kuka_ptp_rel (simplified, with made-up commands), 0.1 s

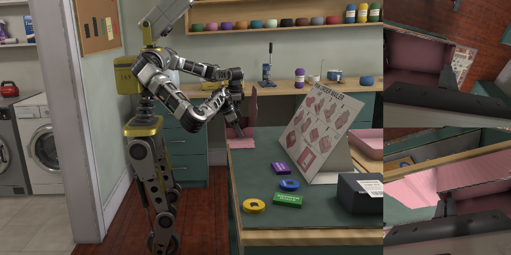R joints 45 31 -69 112 30 -90 68, 438 -91 893, 42 1 -91, -2 100 0, 2. L joints 66 21 -75 96 66 -104 72, 425 74 946, 0 12 -99, -3 99 12, 0. Torso joints 479. Base. Camera 323 -1507 1375, -7 95 -30, 100 6 -5

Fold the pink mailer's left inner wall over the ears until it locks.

R: PTP_REL {A1 0.15, A2 -0.02, A3 0.11, A4 0.01, A5 0.21, A6 -0.15, A7 -0.07}
R: GRIP(0.0)
L: PTP_REL {A1 0.59, A2 0.03, A3 -1.04, A4 -0.41, A5 0.51, A6 0.91, A7 0.06}
SET_torso({t1 -1.5})
